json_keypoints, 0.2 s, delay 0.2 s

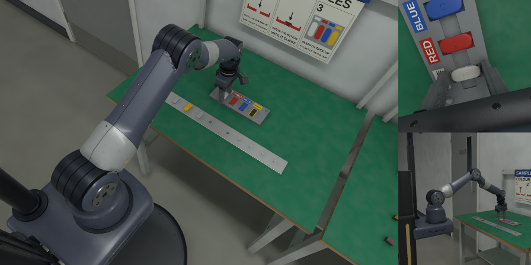R 678 -32 23, 0 -8 -100, -100 0 0, 51. Base. Camera -13 -318 849, 48 27 -84, 57 -82 7
{"arm": {"points": [678.1, -22.6, 142.9, 713.6, -31.8, 23.3, 643.1, -31.7, 23.2]}, "base": [0.0, 0.0, 0.000]}

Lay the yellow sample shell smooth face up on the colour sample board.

{"arm": {"points": [648.3, 12.9, 161.8, 685.0, -13.4, 44.7, 611.4, -13.2, 44.7]}, "base": [0.1, -0.1, 0.000]}
